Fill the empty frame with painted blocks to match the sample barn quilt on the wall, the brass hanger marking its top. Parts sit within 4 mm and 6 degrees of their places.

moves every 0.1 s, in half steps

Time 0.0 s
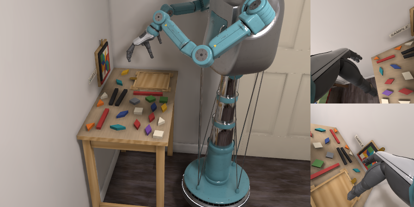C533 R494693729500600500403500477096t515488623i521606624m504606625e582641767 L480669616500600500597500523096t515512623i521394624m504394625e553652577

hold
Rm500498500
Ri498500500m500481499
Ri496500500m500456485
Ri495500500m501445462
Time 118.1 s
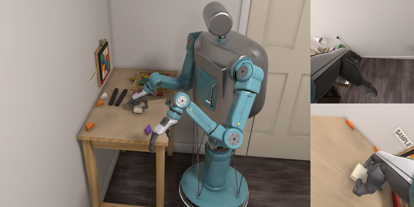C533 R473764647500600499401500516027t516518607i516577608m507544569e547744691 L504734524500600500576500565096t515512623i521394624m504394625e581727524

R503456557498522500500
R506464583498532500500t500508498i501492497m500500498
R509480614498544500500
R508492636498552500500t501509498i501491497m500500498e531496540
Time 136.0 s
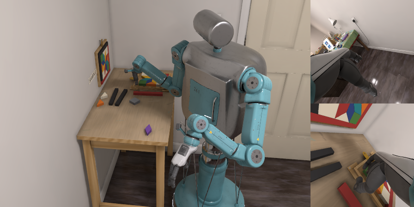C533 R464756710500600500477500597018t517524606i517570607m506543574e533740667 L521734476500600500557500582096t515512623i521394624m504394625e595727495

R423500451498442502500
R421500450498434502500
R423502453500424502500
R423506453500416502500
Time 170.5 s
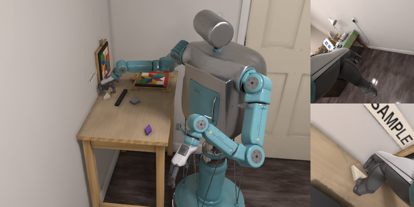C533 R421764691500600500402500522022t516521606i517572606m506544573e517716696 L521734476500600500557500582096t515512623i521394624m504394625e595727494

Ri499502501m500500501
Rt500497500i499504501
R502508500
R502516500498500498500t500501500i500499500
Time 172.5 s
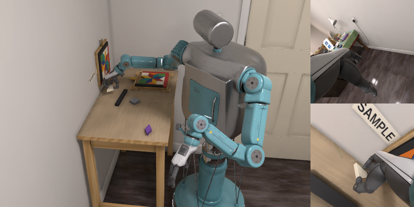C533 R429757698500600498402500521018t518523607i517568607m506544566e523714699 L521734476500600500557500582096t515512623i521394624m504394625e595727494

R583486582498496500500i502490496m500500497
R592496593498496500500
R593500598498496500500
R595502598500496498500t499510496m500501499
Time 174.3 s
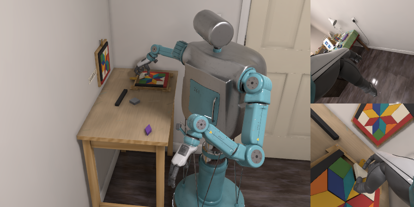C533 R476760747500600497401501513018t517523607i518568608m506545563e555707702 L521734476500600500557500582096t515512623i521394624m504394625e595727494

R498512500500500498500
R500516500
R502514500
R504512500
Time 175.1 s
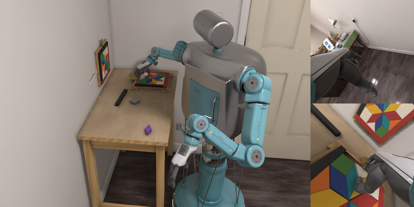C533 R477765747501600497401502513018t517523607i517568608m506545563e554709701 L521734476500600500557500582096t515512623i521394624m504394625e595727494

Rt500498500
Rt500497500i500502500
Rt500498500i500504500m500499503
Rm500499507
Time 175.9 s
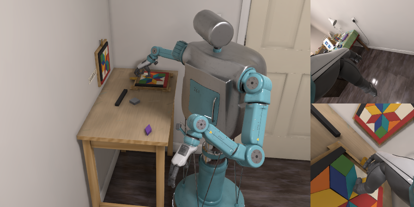C533 R477763746501600497401502513021t517521607i517572608m506543572e555708701 L521734476500600500557500582096t515512623i521394624m504394625e595727494

R487468474t500503500i500498500
R474470451502502500500t500503499i500497499e513502493
R460478427502502500500t499500500i500500501e506522485
R445488401502504500500t500501499i500497499e498532480
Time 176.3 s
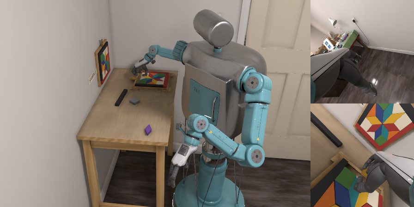C533 R472757736500600499401500514016t517525606i517569607m506543574e557709700 L521734476500600500557500582096t515512623i521394624m504394625e595727495

R436496382502506500500t500499500i500501500
R431500373i500501500
R431506373500504502500
R430514375498506502500
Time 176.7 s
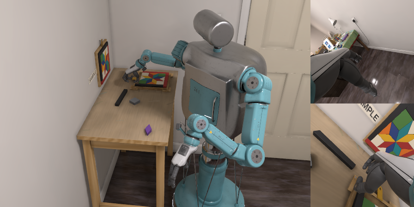C533 R457757710500600501402500518017t517524606i517570607m506543574e552716696 L521734476500600500557500582096t515512623i521394624m504394625e595727495

R436522382498506500500
R447522405500504500500
R462520431
R477520457
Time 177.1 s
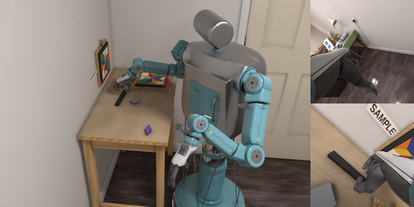C533 R446762689500600501402500521017t517524606i517570607m506543574e541724691 L521734476500600500557500582096t515512623i521394624m504394625e595727495

R489518476
R495512491
hold
hold
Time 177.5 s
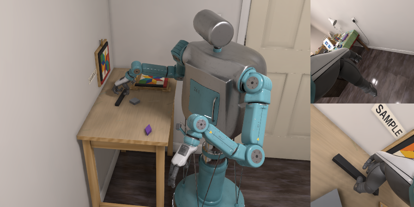C533 R444764686500600500402500521017t517524606i517570607m506543574e539726690 L521734476500600500557500582096t515512623i521394624m504394625e595727495

hold
R502508502498502500500
R502516504498504500500
R500520502t500503499i500497499
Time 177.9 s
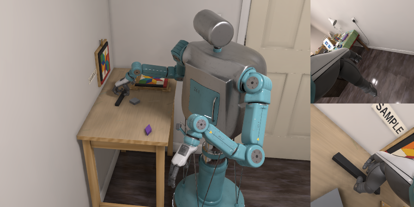C533 R444766687500600499403500523017t517524606i517570607m506543574e540726689 L521734476500600500557500582096t515512623i521394624m504394625e595727495

R500518500t500502500i500498500
R500512500t501507501i501493501
R500506500t501507501
Rt500502499i500497499m500500499
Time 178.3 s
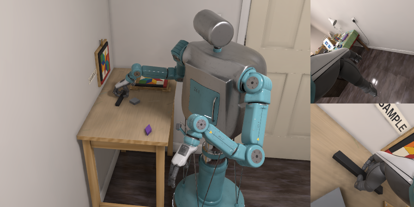C533 R444769686500600499403500523009t517530607i518564608m506543574e540727688 L521734476500600500557500582096t515512623i521394624m504394625e595727495

Rt500503498i500497498m500500497
Rt501504497i501495497
Rt501505498m500500497
Rt501506498i501494498m500500497
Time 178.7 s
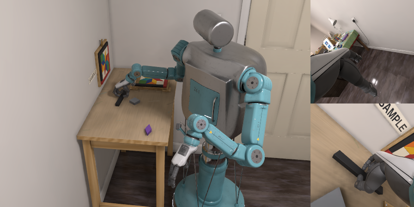C533 R444769686500600499403500523009t518530606i518564607m506543570e540727688 L521734476500600500557500582096t515512623i521394624m504394625e595727495

R500490500t500507498i501493498m500500497
R500480500t500508497i501493497m500500497
R500470502t500509496i501492496
R500466504t501510496i502491496m500501498
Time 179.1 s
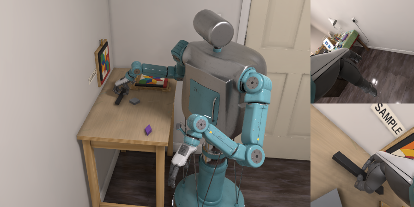C533 R444764687500600500403500523009t518530607i518564608m506543567e540726689 L521734476500600500557500582096t515512623i521394624m504394625e595727495

R505466513
R511466527498500500500
R522472553498498500500t501512495i501489495m500501498
R531478578498496500500
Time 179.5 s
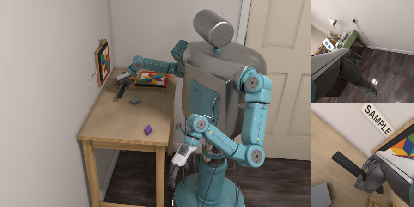C533 R448758695500600499402500522009t518530607i518564608m506545565e542723693 L521734476500600500557500582096t515512623i521394624m504394625e595727495

R542488606496496500500
R551496627498496500500
R556500638500494500500t501513493i502488494m500500498
R556504638500494500500
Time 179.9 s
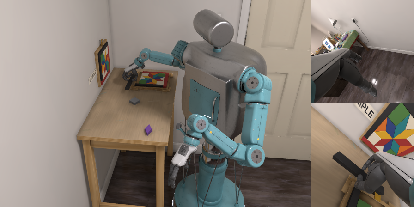C533 R459757722500600497402501518010t518530607i518564608m506545563e550715698 L521734476500600500557500582096t515512623i521394624m504394625e595727495

R554506635500494500500
R551510627
R540510601502496500500
R529510574
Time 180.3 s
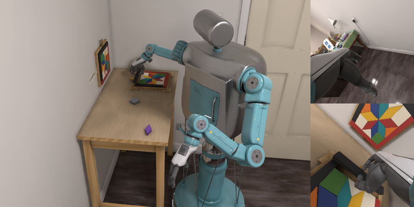C533 R468759747500600496401500514010t518530607i518564608m506545562e548709702 L521734476500600500557500582096t515512623i521394624m504394625e595727495

R519508545502498500500
R509508523
R503506508
hold
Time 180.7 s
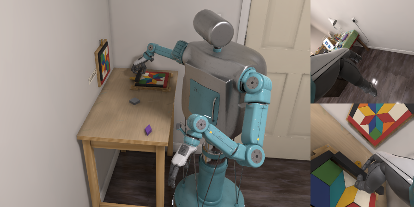C533 R470760751500600497401500514010t518530607i518564608m506545562e546708703 L521734476500600500557500582096t515512623i521394624m504394625e595727495

hold
R500500500
hold
R498504500496498500500
R498508500494498499500
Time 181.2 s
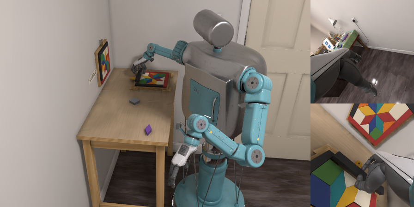C533 R470761751500600495401500513010t518530607i518564608m506545562e545708703 L521734476500600500557500582096t515512623i521394624m504394625e595727495

R498512500496498500500
R500512498
R502510496
R504506497
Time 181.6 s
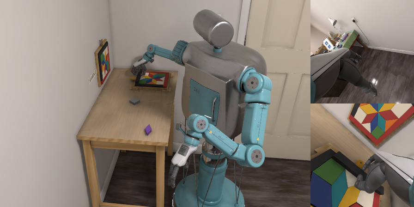C533 R470763751500600494401501512010t518530607i518564608m506545562e544709703 L521734476500600500557500582096t515512623i521394624m504394625e595727495

R504504497
hold
R502506498
R500512500t501510495i502491496
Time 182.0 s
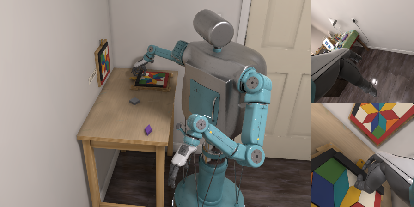C533 R471764750500600494401501512010t518530607i518564608m506545562e545709703 L521734476500600500557500582096t515512623i521394624m504394625e595727495

R500510500t500503499i500497499
R500506500t500499500i500501500
Rt500498500
Rt500497500i500503500
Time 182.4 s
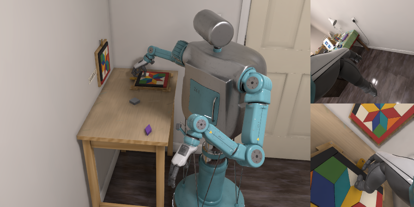C533 R471765750500600494401501512011t518529607i518564608m506545562e544710702 L521734476500600500557500582096t515512623i521394624m504394625e595727495

Rm500499503
Rm500499507
R500498500m500499508
R500490500t500500499m500499507
